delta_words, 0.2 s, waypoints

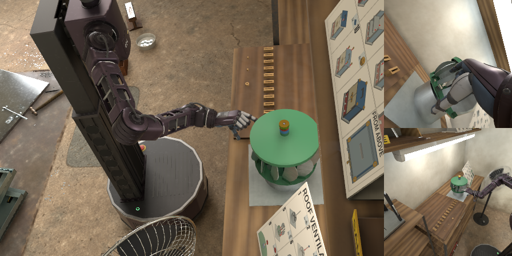R -26 1229 948, 64 69 -35, 75 -66 7, 61, tips 13 -11 103, 12 89 104, 6 37 63, -8 34 56, -18 32 50. Base. Camera 1356, -14 77 62, 98 18 0

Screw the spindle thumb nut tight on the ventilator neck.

R right 2 near 11 tipaway 1 close 1t500500500i500500500m500500500r500500500l500500500 B500500500
